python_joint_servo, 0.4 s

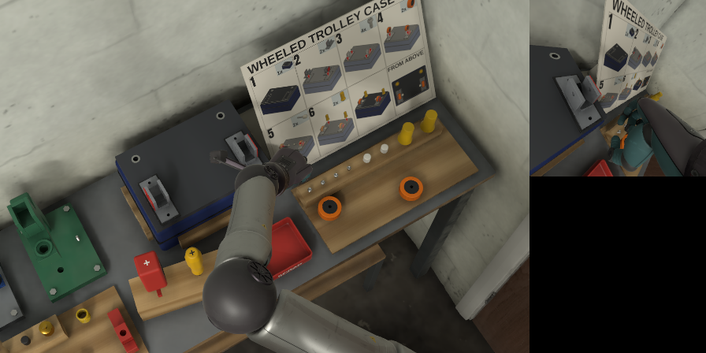R joints -59 58 -47 98 7 23 69, 568 133 878, 0 -1 -100, 75 -66 0, 11, tips 17 28 107, 18 64 108, 6 44 74, -10 40 66, -21 39 59. Torso joints 716. Base. Camera -82 262 2330, 42 -6 -91, -17 -99 -1
arm.servo_j([-1.027, 1.020, -0.813, 1.715, 0.115, 0.393, 1.206])
arm.gripper.move(0.011)
arm.move_thumb(0.017, 0.028, 0.107)
arm.move_index(0.018, 0.064, 0.108)
arm.move_middle(0.006, 0.044, 0.074)
arm.move_ring(-0.010, 0.040, 0.066)
arm.move_little(-0.021, 0.039, 0.059)
torso.move(0.716)
base.move(0.000, 0.000, 0.000)

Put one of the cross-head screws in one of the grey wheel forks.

arm.servo_j([-0.788, 1.039, -0.647, 1.823, 0.040, 0.024, 1.011])
arm.gripper.move(0.009)
arm.move_thumb(0.017, 0.030, 0.107)
arm.move_index(0.018, 0.064, 0.107)
arm.move_middle(0.006, 0.044, 0.075)
arm.move_ring(-0.011, 0.040, 0.066)
arm.move_little(-0.021, 0.039, 0.060)
